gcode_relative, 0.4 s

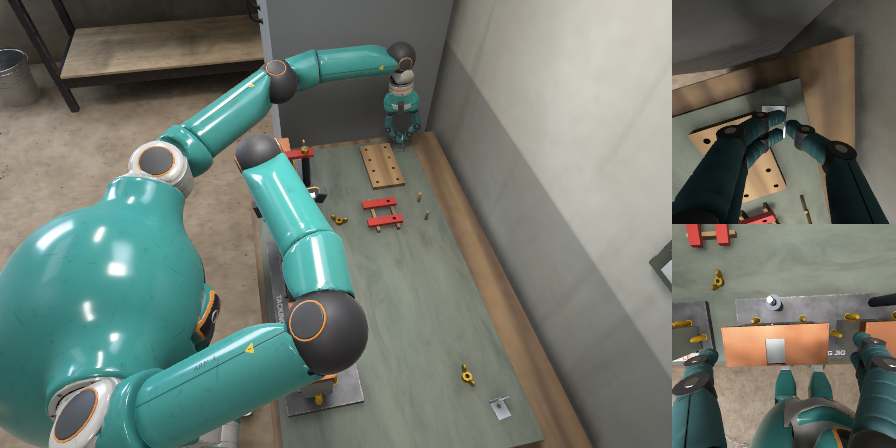R 335 105 166, 18 4 -98, 10 -100 -2, 126, tips 0 -81 142, 12 81 143, -12 82 142. L 642 508 56, 14 -5 -99, 96 -24 15, 0, tips 0 9 146, 12 -7 148, -12 -7 148. Base. Camera 350 -397 854, 8 61 -79, 99 -11 1

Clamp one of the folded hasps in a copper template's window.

T1 G91 G1 X71.5 Y-61.1 Z14.7 A1.3 B2.1 C1.8 S116.5
T1 M100 (thumb) 0.0 7.8 1.7
T1 M100 (index) 0.0 -13.4 0.9
T1 M100 (middle) 0.0 -14.6 0.9
T2 G91 G1 X-0.3 Y-0.7 Z-0.1
T2 M100 (thumb) 0.0 -13.5 -8.0
T2 M100 (index) 0.0 9.0 -5.8
T2 M100 (middle) 0.0 9.5 -5.8
